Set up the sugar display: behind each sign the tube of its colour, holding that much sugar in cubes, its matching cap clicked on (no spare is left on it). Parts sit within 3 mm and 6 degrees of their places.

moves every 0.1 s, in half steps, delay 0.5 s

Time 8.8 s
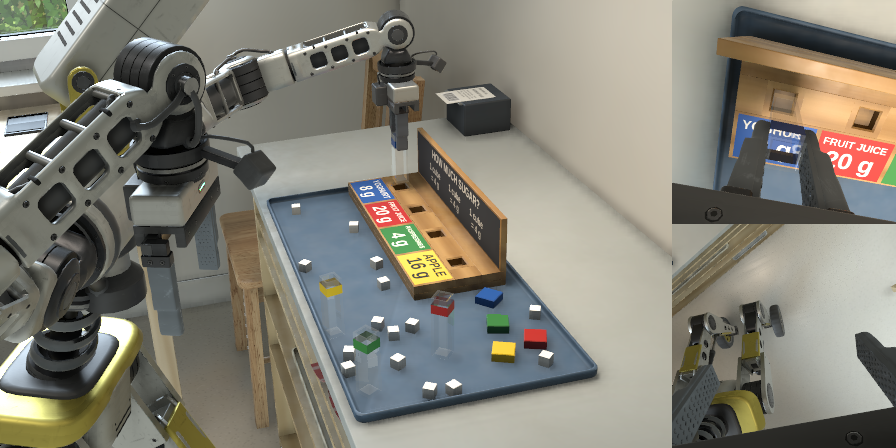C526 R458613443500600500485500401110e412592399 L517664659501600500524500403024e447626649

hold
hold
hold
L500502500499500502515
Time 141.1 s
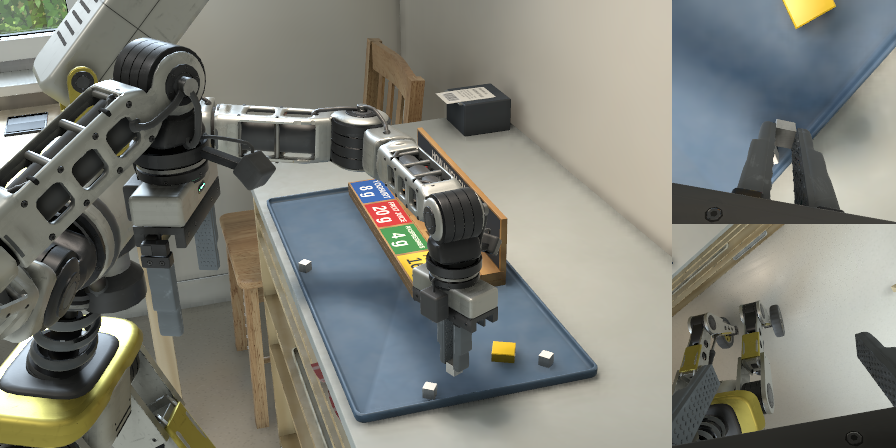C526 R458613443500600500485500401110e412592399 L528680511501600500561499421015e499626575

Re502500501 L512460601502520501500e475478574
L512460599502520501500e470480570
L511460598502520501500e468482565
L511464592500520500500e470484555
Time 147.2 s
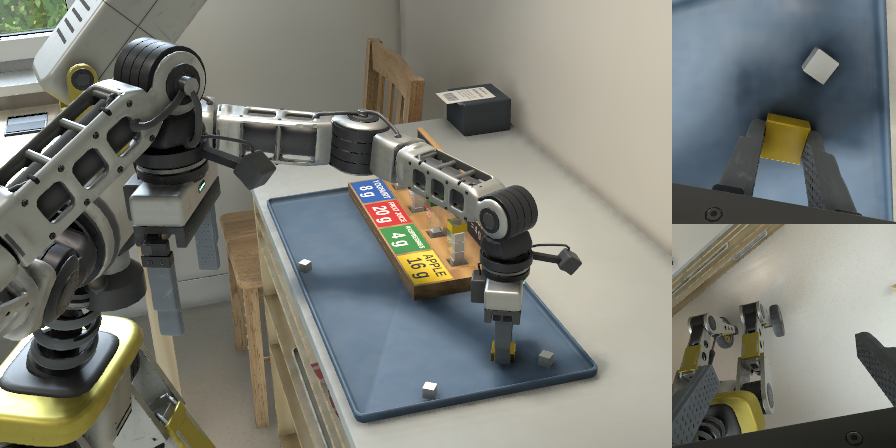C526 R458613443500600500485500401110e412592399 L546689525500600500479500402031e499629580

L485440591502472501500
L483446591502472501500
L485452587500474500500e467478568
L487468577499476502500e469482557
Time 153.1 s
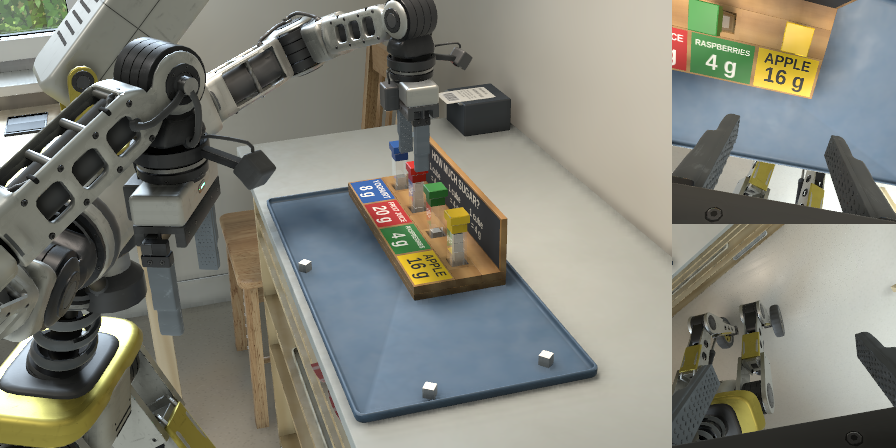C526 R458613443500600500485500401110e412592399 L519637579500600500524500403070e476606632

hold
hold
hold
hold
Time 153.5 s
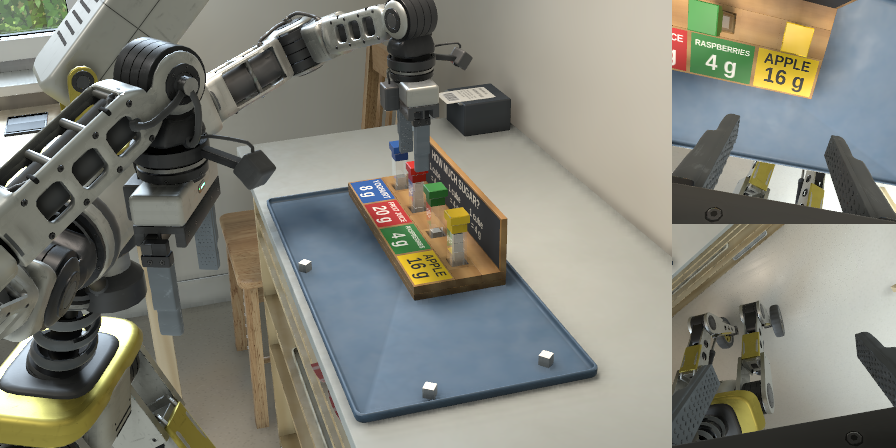C526 R458613443500600500485500401110e412592399 L519638579500600500524500403070e476606631

done
